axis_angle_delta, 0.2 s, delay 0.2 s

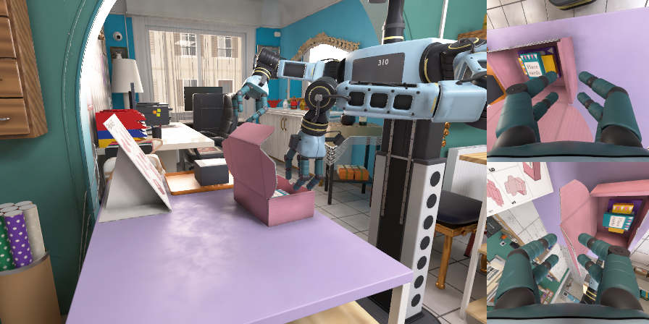R 534 -109 1074, 54 34 -77, -84 21 -50, 30, tips 19 -23 131, 19 23 131, -19 23 131, -19 -23 131. L 494 122 922, 1 -30 -95, 15 94 -29, 30, tips 19 23 131, 19 -23 131, -19 -23 131, -19 23 131. Base. Camera 908 674 1130, -41 -88 -23, -90 43 -1

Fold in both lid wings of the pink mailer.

right position: 4.9 -5.9 -7.1; rotation: 0.57 0.81 0.12 39.9; gripper: 3.0; thumb: 0.0 -0.1 0.0; index: 0.0 0.1 0.0; middle: 0.0 0.0 0.0; ring: 0.0 0.0 0.0
left position: 4.9 5.5 7.6; rotation: -0.35 -0.40 -0.85 35.3; gripper: 3.0; thumb: 0.0 0.0 0.0; index: 0.0 -0.1 0.0; middle: 0.0 0.0 0.0; ring: 0.0 0.0 0.0
base: 0.0 0.0 0.0
